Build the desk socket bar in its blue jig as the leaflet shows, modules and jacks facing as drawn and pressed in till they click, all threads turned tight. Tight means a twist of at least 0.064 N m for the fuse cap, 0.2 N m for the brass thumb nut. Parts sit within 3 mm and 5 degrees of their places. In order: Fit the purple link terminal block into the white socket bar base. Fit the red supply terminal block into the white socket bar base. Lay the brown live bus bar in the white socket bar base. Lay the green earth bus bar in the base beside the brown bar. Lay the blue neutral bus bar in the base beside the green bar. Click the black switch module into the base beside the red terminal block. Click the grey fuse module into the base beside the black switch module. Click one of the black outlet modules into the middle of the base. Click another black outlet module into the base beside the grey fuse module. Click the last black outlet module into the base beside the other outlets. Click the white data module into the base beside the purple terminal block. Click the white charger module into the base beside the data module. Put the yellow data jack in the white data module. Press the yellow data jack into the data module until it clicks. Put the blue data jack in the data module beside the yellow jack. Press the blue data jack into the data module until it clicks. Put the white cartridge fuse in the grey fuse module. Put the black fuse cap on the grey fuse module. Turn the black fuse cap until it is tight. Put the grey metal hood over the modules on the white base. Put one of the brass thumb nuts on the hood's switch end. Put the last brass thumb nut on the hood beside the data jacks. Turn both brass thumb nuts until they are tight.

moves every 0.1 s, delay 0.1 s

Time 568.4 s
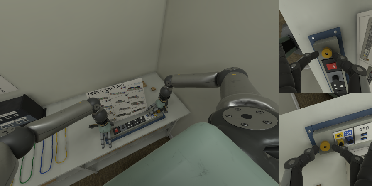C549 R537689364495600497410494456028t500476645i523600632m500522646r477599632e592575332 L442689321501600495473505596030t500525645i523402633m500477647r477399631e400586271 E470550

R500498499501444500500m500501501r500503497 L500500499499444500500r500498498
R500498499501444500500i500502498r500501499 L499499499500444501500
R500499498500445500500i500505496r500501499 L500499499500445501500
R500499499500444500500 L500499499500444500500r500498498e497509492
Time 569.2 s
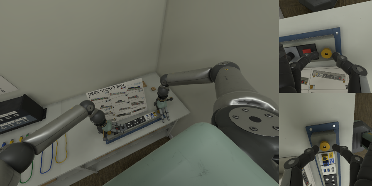C549 R538690364503600495555494416030t500476645i523601630m500523647r477603629e585571337 L442690321505600502408505461030t500525645i523403634m500477647r477400631e397597262 E470550

R500498499500444500500 L499499499500444500500
R500499499500444500500i500502498 L499499498500443500500
R500499499500444500500 L499499499500444500500i500496497
R500499499500445500500i500503497e496492504 L500500499500445500500
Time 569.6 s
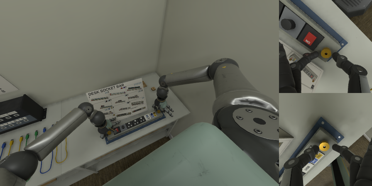C549 R538690364506600499599494485030t500476645i523601631m500523647r477603629e584568339 L442690321502600505468506405030t500525645i523403634m500477647r477400631e399604258 E470550

R499499499500446501500 L500500499499446500500e505501504
R499500499500445500500 L500501498499445500500i500496496e499487512
R500502499501448500500 L499501499500448501500i500496497e501489511
R500501499501465500500 L499501499500465500500
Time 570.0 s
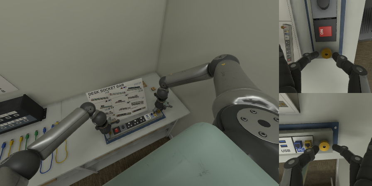C549 R538690364504600503579495561030t500476645i523601631m500523647r477603629e583565340 L442690321498600505546505412030t500525645i523400632m500477647r477400631e400602260 E470550

R500500498500487500500 L499500498500486500500
hold
R500499498500500500500
hold
Rt500501500i500502498m500498500 Lt500498500m500501500r500498498
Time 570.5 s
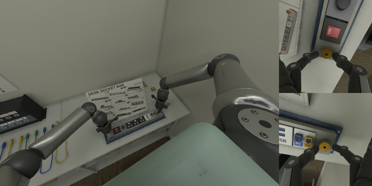C549 R538690364504600504571495570030t500476645i523601631m500523647r477603629e583565340 L441690321497600504557505418030t500525645i523397629m500477647r477400631e401602260 E470550

R499501499t500505500m500494500 L501501499t500495500m500505500
R499503499500501500500 L501503500500501500500
Rt500501500m500494500 Lt500500499m500505500
R500500500500502500500t500502499m500497499 L499500499500502500500t500501500m500505500
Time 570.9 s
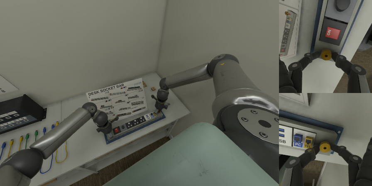C549 R538691364504600503572495569023t500478645i523600632m500518647r477603629e582565340 L442691321497600504556505417024t500523645i523397629m500482647r477400632e402603261 E470550

Rt500507498i500501499m500490496r500497503 Lt500496499m500503499
R500499499501503500500t500514495i500498502m500482492r500494505 L499500499501503500500t500489497i500504504m500512495r500500499
R500499499501508500500t500517494i500495504m500478490 L499500498501508500500t500483494i500506505m500519491r500503502
R500499499500515500500i500493505r500494505 L499499498500515500500i500506505m500519491r500506505
